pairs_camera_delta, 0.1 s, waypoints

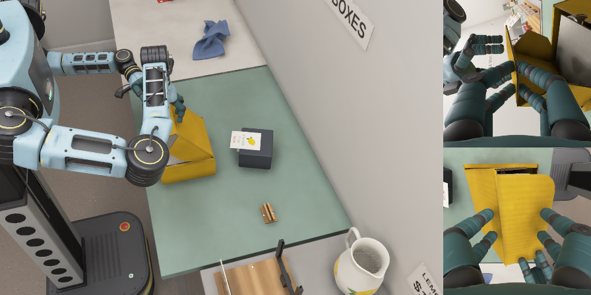R -168 -92 1202, 2 63 78, -97 20 -14, 60, tips 18 -38 131, 19 38 131, -19 38 131, -19 -38 131. L -214 -138 1269, 54 71 -46, 19 43 88, 0, tips 19 5 130, 19 -9 130, -19 -8 130, -19 6 130. Base. Camera 1107, 0 -63 -78

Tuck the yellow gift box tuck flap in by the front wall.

R: position x=+0 y=+6 z=+7 rotation rx=+0.2 ry=+0.0 rz=+0.0 grip=+1 thumb thumb_x=+0 thumb_y=+0 thumb_z=+0 index index_x=+0 index_y=+0 index_z=+0 middle middle_x=+0 middle_y=+0 middle_z=+0 ring ring_x=+0 ring_y=+0 ring_z=+0 | L: position x=+1 y=+0 z=+0 rotation rx=+0.1 ry=-0.2 rz=+0.1 thumb thumb_x=+0 thumb_y=+0 thumb_z=+0 index index_x=+0 index_y=+2 index_z=-1 middle middle_x=+0 middle_y=+1 middle_z=-1 ring ring_x=+0 ring_y=-2 ring_z=-1 | base forward=+0 left=+0 turn_left=+0.0
